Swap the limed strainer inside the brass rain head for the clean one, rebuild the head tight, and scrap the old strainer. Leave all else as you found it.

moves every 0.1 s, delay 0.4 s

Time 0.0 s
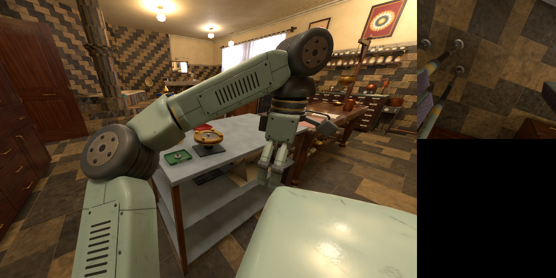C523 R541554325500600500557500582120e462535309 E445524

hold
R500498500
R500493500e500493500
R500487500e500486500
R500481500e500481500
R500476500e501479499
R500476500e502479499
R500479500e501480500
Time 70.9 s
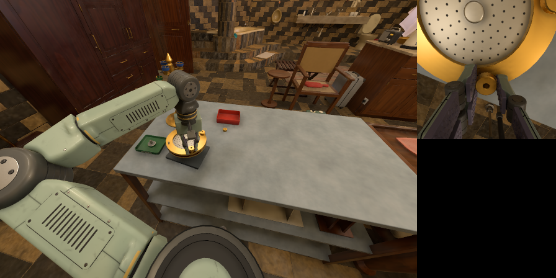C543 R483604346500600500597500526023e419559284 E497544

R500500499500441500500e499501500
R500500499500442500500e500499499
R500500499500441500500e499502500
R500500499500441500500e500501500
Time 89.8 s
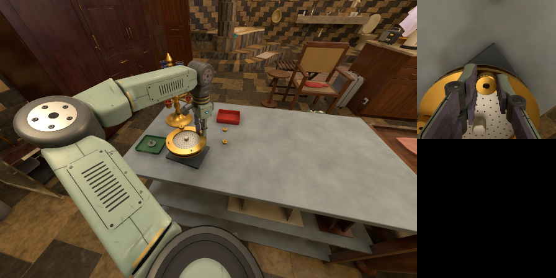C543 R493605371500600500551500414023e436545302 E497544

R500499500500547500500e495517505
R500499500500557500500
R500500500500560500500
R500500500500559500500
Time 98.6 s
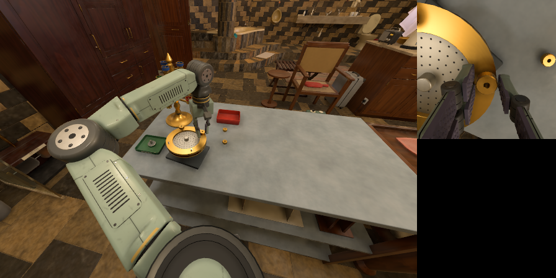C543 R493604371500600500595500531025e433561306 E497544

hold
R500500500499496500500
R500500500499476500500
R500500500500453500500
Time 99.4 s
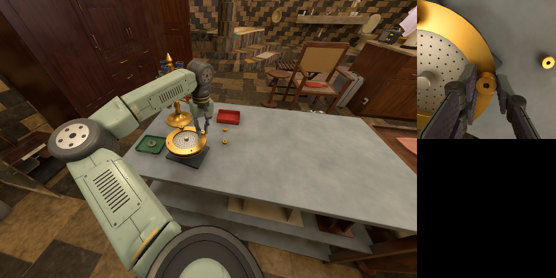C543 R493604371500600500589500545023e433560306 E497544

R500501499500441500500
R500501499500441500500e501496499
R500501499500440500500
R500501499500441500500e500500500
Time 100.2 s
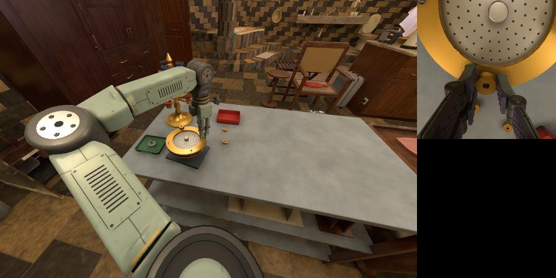C543 R493604371500600500438500579023e434550303 E497544

R500501499500440500500e500504502
R500501500500441500500
R500501500500441500500e500502501
R500501500500442500500
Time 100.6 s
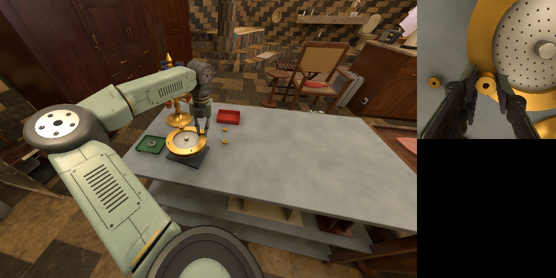C543 R493604371500600501400500501023e434550303 E497544

R500501500500441500500e500499500
R500501500500441500500e499503501
R500501500500440500500
R500501500500445500500
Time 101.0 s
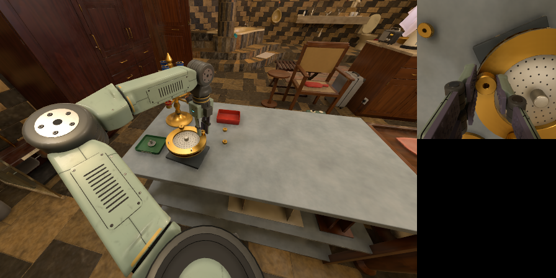C543 R493604371500600501437500422023e434550303 E497544

R500501500500465500500
R500501500500488500500
hold
hold
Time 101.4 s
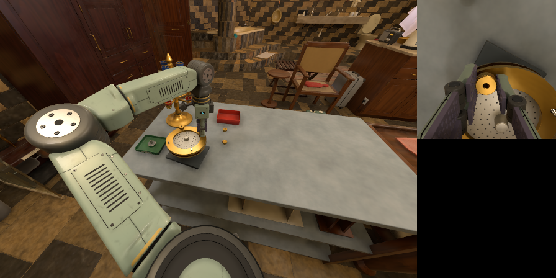C543 R493604371500600500521500402023e435549303 E497544

R500501500500500500510
hold
hold
hold
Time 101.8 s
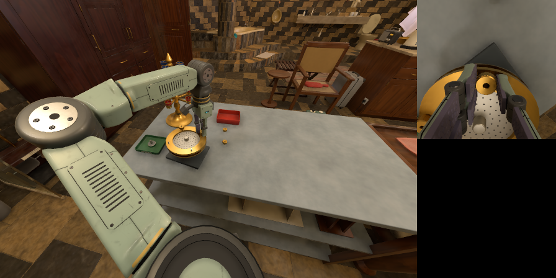C543 R493604371500600500551500414023e436546302 E497544

R500500500500505500500
R500500500500526500500
R500499500500547500500e495517505
R500499500500557500500
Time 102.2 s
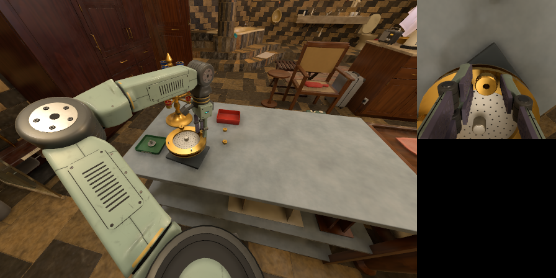C543 R493604371500600500551500414033e436546302 E497544

R500500500500559500500
R501500500500560500500
R500500500500560500500
R500500501500559500500
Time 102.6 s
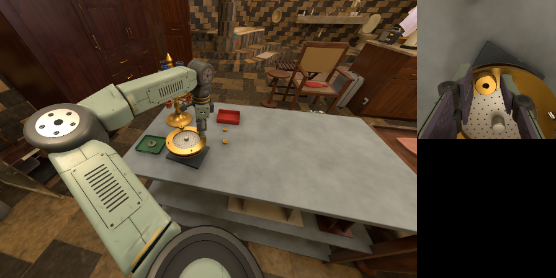C543 R493604371500600500505500400033e434549303 E497544

R500500500500560500500
R500500500500559500500e500505502
R500501500500558500500e500500500
R500500500500559500500
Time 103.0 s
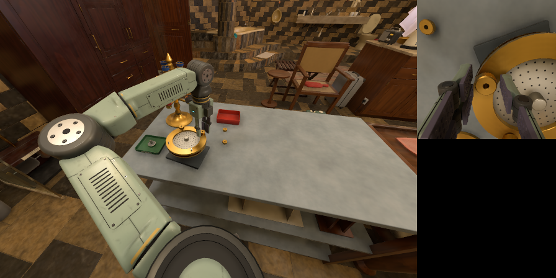C543 R493604371500600500425500434033e433556305 E497544

R500500500500558500500e500500500
R500500500500558500500e500497499
R500500500500559500500
R500500500500560500500e501498500
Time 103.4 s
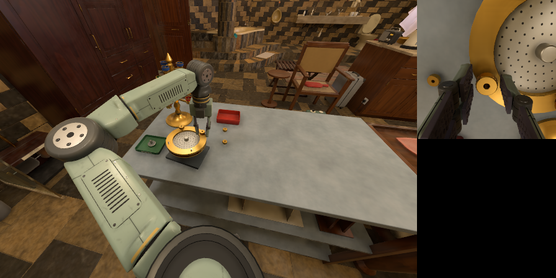C543 R493604371500600500402500518033e433559306 E497544

R500500500500560500500
R500499500500560500500e500502501
R500500500500559500500e500497499
R500501500500558500500
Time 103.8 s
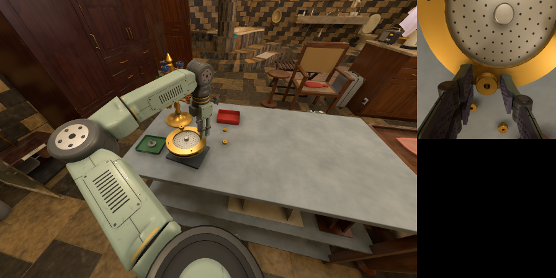C543 R493604371500600500452500588033e433561306 E497544

R500500500500560500500e500503501
R500500500500560500500e501495499
R500500500500555500467
R500500500500535500500
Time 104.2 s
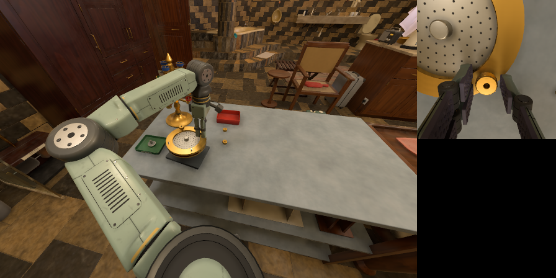C543 R493604371500600500538500593033e433560306 E497544

R500500500500512500500
R500500500
hold
hold
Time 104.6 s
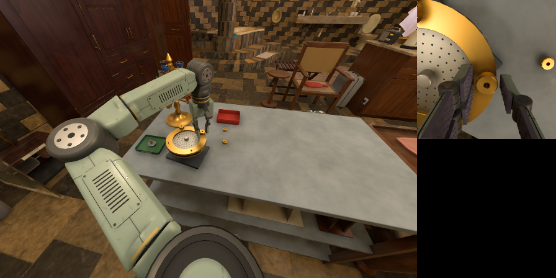C543 R493604371500600500594500534031e433560306 E497544

hold
hold
R500500500500495500500
R500500500500475500500
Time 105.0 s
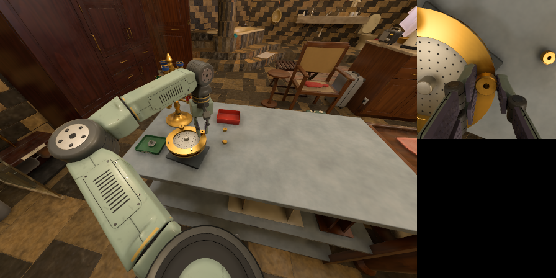C543 R493604371500600500596500529023e433561307 E497544

R500500499500453500500
R500500499500443500500
R500500499499441500500e502482494
R500500499499442500500
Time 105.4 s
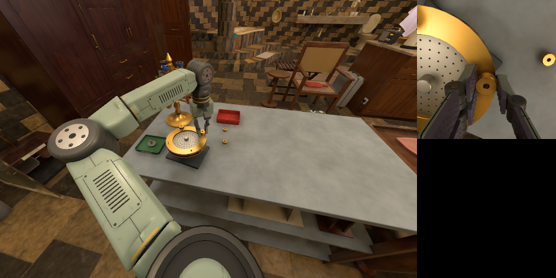C543 R493604371500600500593500537023e433561307 E497544

R500500499500440500500
R500500499500440500500e501494498
R500500499500441500500e500499500
R500500499500442500500e500500500
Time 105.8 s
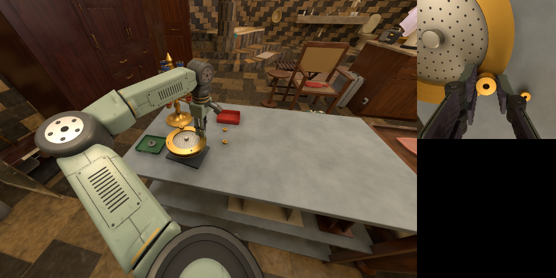C543 R493604371500600500534500594023e433555305 E497544

R500500499500442500500e500500500
R500500499500440500500e501497499
R500500500500441500500e500502501
R500500500500441500500
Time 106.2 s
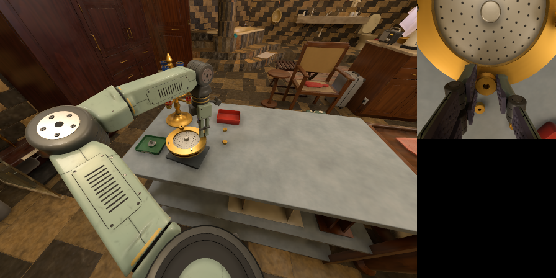C543 R493604371500600500447500585023e434551303 E497544

R500500500500440500500e500501501
R500500500500441500500e500500500
R500500500500440500500e500501500
R500500500500441500500e500501500
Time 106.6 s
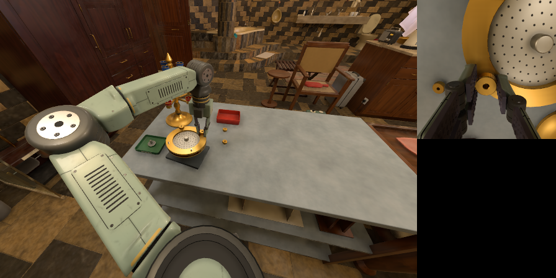C543 R493604371500600500401500512023e434551303 E497544

R500500500500441500500e500498499
R500500500500441500500e500501501
R500500500500441500500
R500500500500441500500
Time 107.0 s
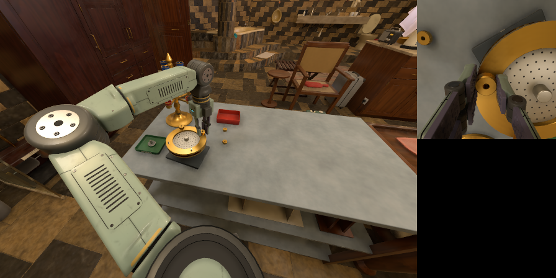C543 R493604371500600500429500429023e434550303 E497544

R500501500500445500500e505485496
R500501500500466500500
hold
hold
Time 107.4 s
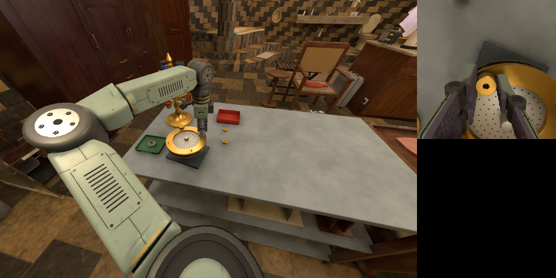C543 R493604371500600500511500401023e435549303 E497544

hold
R500501500500500500510
hold
hold
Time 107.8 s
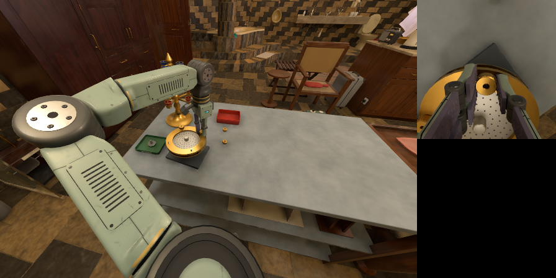C543 R493604371500600500550500414023e436545302 E497544

hold
hold
hold
R500499500500514500500
R500499500500538500500
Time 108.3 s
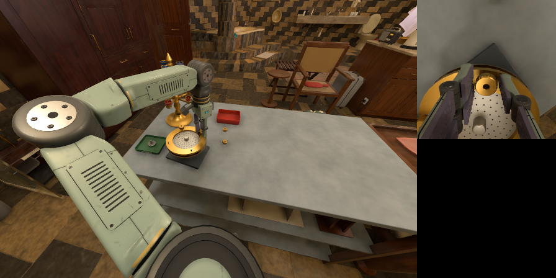C543 R493604371500600500551500414033e436545302 E497544

R500500500500554500500
R500500500500559500500
R500500500500559500500
R500500500500559500500e496519506
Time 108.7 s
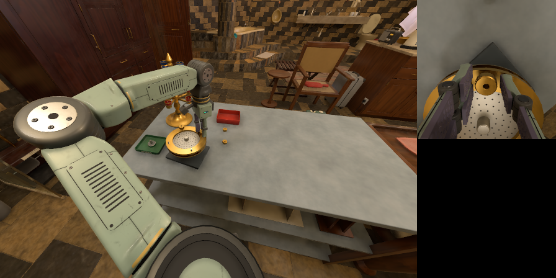C543 R493604371500600500536500407033e436545302 E497544

R500500500500558500500
R500500500500560500500
R500501500500559500500
R500500500500559500500
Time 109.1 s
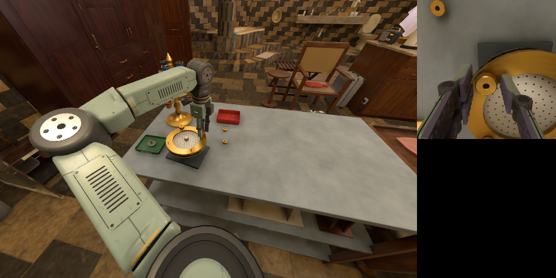C543 R493604371500600500451500413033e434552304 E497544

R500500500500560500500e501498500
R500500500500559500500
R500500500501559500500e500500500
R500500500500558500500e500498499
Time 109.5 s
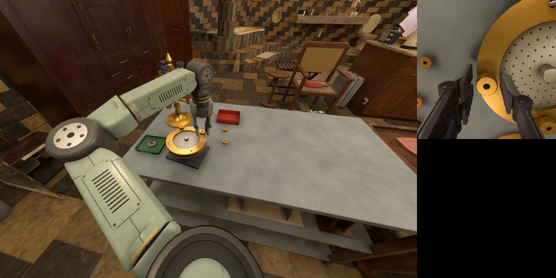C543 R493604371500600500401500484033e433560306 E497544

R500500500500559500500
R500500500500559500500e500499500
R500500500500560500500e500496499
R500500500500560500500
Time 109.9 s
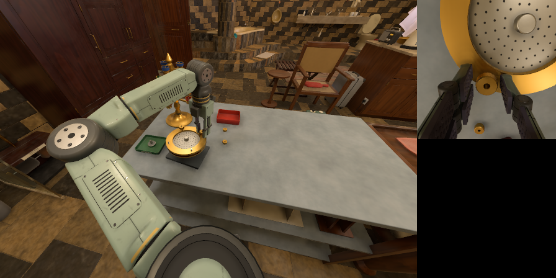C543 R493604371500600500426500567033e433560306 E497544

R500500500500560500500e501498500
R500500500500559500500e501496499
R500499500500560500500
R500500500500560500500e500499500
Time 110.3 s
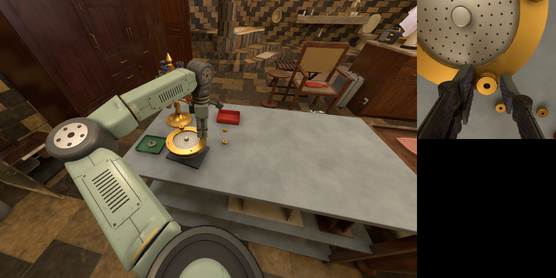C543 R493604371500600500506500600033e433560306 E497544

R500501500500546500467e500494498
R500500500500521500500
hold
hold
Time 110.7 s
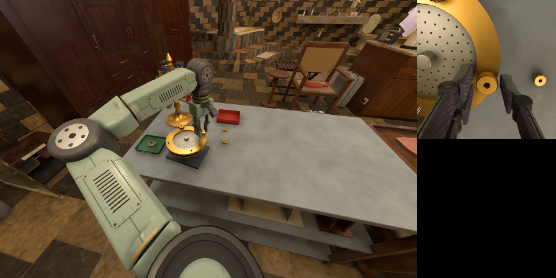C543 R493604371500600500582500557033e433560307 E497544

hold
hold
hold
hold
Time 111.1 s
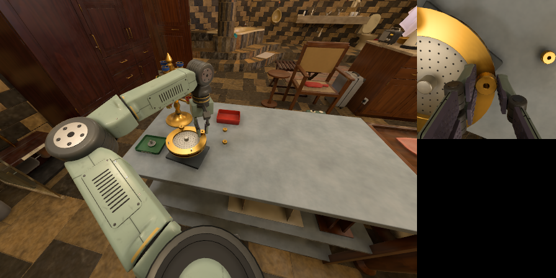C543 R493604371500600500596500530024e433559306 E497544

hold
hold
R500500500500475500500
R500500500500450500500
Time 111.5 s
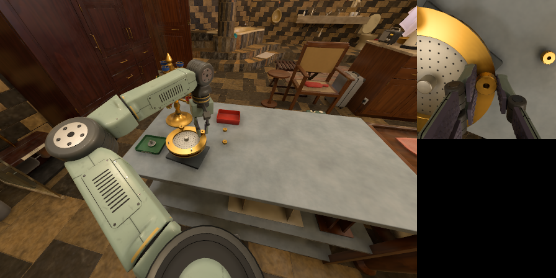C543 R493604371500600500595500530023e433559306 E497544

R500500500500442500500
R500500500500442500500
R500500500500441500500e503482494
R500500499500442500500
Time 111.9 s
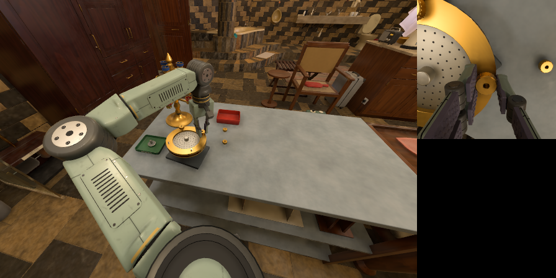C543 R493604371500600500584500554022e433558306 E497544

R500500499500441500500e501495498
R500500499500441500500e499503501
R500500499500440500500e499505502
R500500499500442500500
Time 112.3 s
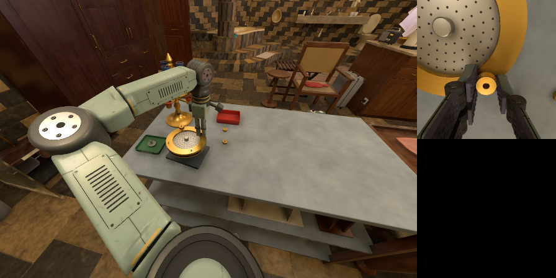C543 R493604371500600500511500599022e434551304 E497544

R500500499500441500500e499502500
R500500499500441500500
R500500499500442500500e500503501
R500500499500440500500e500503501
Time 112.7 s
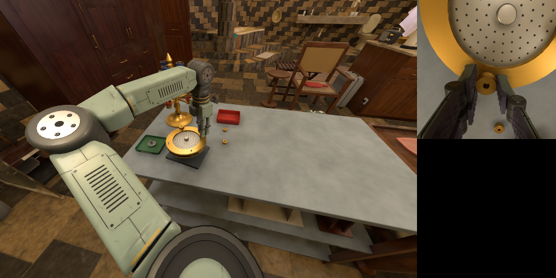C543 R493604371500600500430500571022e434550303 E497544

R500500500500442500500e500500500
R500501500500441500500e500501501
R500501500500440500500e500498499
R500500500500441500500e500501501
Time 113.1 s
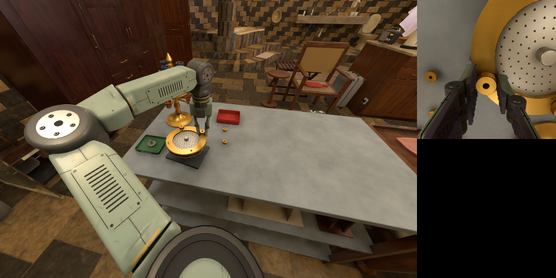C543 R493604371500600500401500489022e434550303 E497544

R500500500500440500500
R500499500500441500500e500502501
R500498500500442500500e500502501
R500497500500445500500
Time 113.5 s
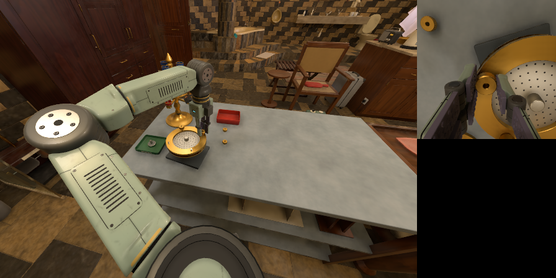C543 R493604371500600500446500416022e434550303 E497544

R500497500500464500500
R500499500500488500500
hold
hold
